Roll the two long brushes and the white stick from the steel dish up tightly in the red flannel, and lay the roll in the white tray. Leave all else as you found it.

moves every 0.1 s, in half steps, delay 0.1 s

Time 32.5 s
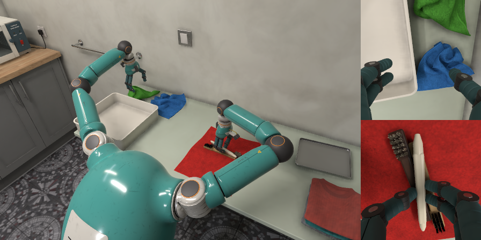C538 R539719468500600500426500433010t500486645i512513646m488513646e574657402 L431680565511599513564483575085t500552646i512450647m488450647e374648507

hold
R500500500
hold
Rt500508496i500494498m500494498 L501500498t500496500i500502500m500502500
Rt500503498i500498499m500498499 L518504490t500488500i500510500m500510500
R500498500t500499500i500501500m500501500 L540510479499498502500t500487500i500511500m500511500
R500496500t500498500i500502500m500502500 L568518461496498502500i500511500m500511500
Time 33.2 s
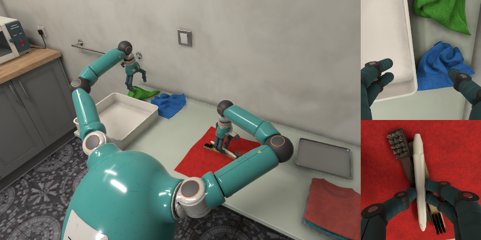C538 R539719468500600500426500433011t500486645i512513646m488513646e574657402 L433680563511599513564483575073t500545646i512455647m488455647e375647508

R500494500t500497500i500503500m500503500 L592524447496498502500i500512500m500512500
R500486500t500496500i500504500m500504500 L600526441496498502500t500495500i500512500m500512500
R503476499t500489500i500510500m500510500 L603526441496498502500t500493500i500507500m500507500e557486511
R515468503t500489500i500510500m500510500 L602526442496496502500t500492499i500504499m500504499e566484509
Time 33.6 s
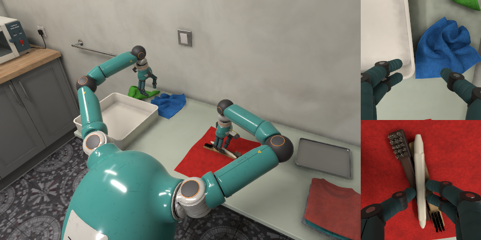C538 R539718468500600500426500433017t500483645i512516646m488516646e574657402 L450685553509599511563486576054t500538646i512466647m488466647e383646510

R533466505500496500500 L602526442496496502500t500498500i500502500m500502500e572484506
R566474512500488500500t500496500 L601528440496498502500t500497499i500503499m500503499
R601480518500482500500i500502500m500502500 L603526441496498502500t500486497i500511498m500511498
R617484522500478500500 L602528442494498501500t500498500i500501500m500501500
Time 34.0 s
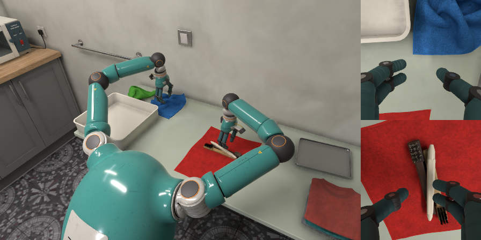C538 R547711470500600500429500430036t500472645i512526646m488526646e574655400 L472691540506599508561490578044t500532646i512471647m488471647e398643512

R620486521500478500500e501504503 L602528442496498502500t500489497i500509498m500509498
R599488517500482500500 L600526441496496502500t500504501i500497501m500497501
R573490512501486498500 L601526440496496502500t500503501
R541494507 L602526442496498502500e600508475
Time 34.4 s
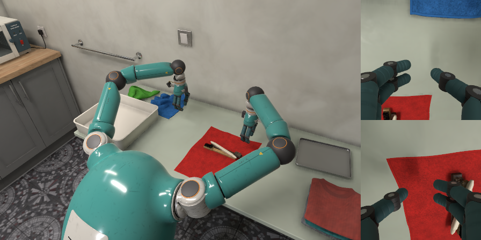C538 R572708474499600500440499420038t500472645i512526646m488527646e574657400 L495697527503600505560494580028t500523644i512478645m488478645e419644511

R514498504 L602528442496498502500e601510466
R502500501501498498500 L600526441496496502500
L599526443496496502500
L584522452497498501500
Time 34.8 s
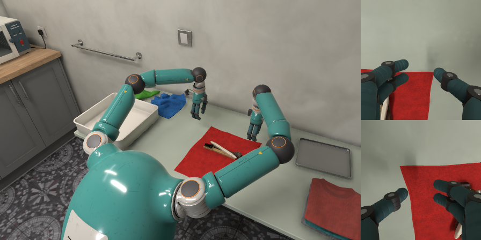C538 R577707475500600500443500418038t500472645i512527646m488527646e574657401 L520704513500600501558499582037t500528645i512474646m488474646e448648501

L562518464
L534510481500500500500
L512504493
hold
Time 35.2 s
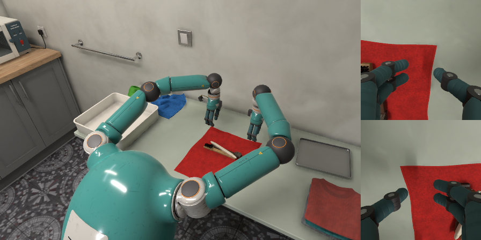C538 R577707475500600500443500418038t500472645i512527646m488527646e574657401 L531707506500600500557500582037t500528645i512474646m488474646e457652496

hold
hold
hold
R502514501 L500512500
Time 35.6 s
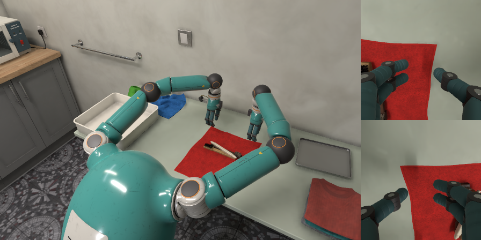C538 R577707475500600500443500418038t500472645i512527646m488527646e574657401 L532707506500600500557500582037t500528645i512474646m488474646e457652496

R502530504 L497528501
R505546508 L497546501
R506550509 L499552502
R504544505 L499544502
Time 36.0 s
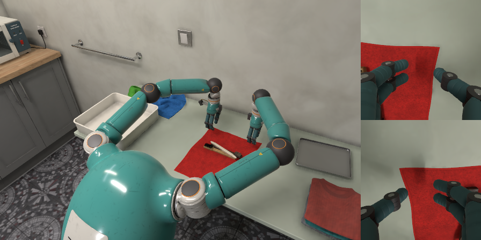C538 R578714476500600500443500418038t500472645i512527646m488527646e575660401 L531714506500600500557500582037t500528645i512474646m488474646e457654497

R502532501 L497532501
R500524500 L498524499
R500518500 L500522500
R500514500 L500518500
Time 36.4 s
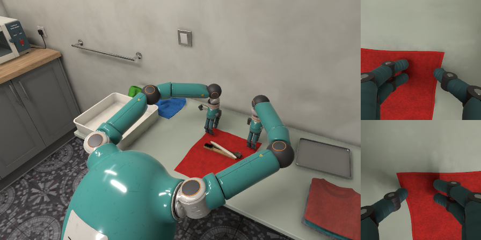C538 R578721476500600500443500418038t500472645i512527646m488527646e576663402 L531721506500600500557500582037t500528645i512474646m488474646e456657499

R500510500 L500512500
R502506501
Ri500501501 L502512501i500499501m500499501
Rm500501501 Li500498501m500498501
L502512501500500500500
Rt500503500i500497500m500497500 Lt500496500i500503501m500503501
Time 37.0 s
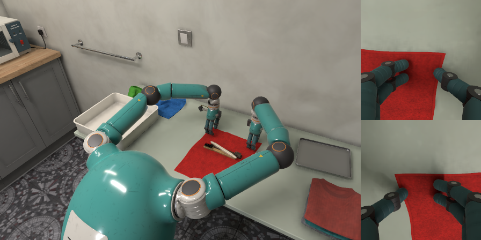C538 R578722476500600500443500418038t500472645i512527646m488527646e576664402 L531722506500600500557500582037t500528645i512474646m488474646e457658499

R498506499t500504500i500495500m500495500 L498508499i500504500
R498508496m500495500 L498506496t500496500m500504500
R498508496t500504500i500496500m500495500 L498506496t500496500i500504500m500505500
R498508496t500504500i500496500m500496500e501494496 L498506496t500496500i500504500m500504500
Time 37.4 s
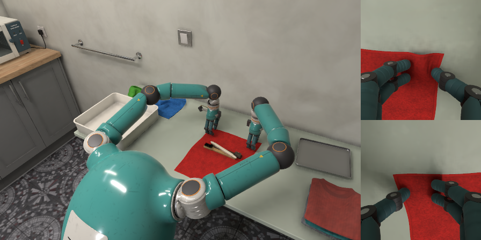C538 R577722476500600500443500418030t500476645i512523646m488523646e576664401 L530722505500600500557500582030t500524645i512477646m488477646e456658499

R498506496i500496501m500496501 L498504496t500496500m500504500
R498506496t500504501m500496501 L498504496t500496500i500504500m500504500
R499506494t500504501i500496501m500496501 L498504496t500496501i500504501m500504501
R499508494t500504500i500496500m500495500 L496504495t500496501m500504501
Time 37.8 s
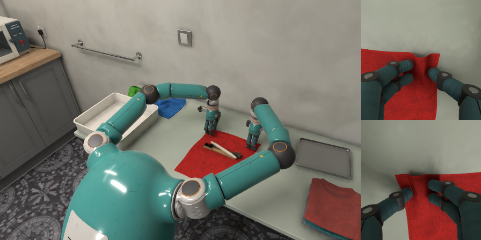C538 R577722475500600500443500418021t500480645i512518646m488518647e576663400 L530722504500600500557500582020t500519645i512482646m488482646e455657500

R497508493t500505500i500495500m500495500 L496506495t500496500i500504500m500504500
R497508493t500505500i500495500m500495500 L496506495t500494500i500505500m500505500
R499508494t500505500i500496500m500495500 L496506495t500495500i500505500m500505500
R499508494t500505500i500496500m500495500 L496506495t500495500m500504500
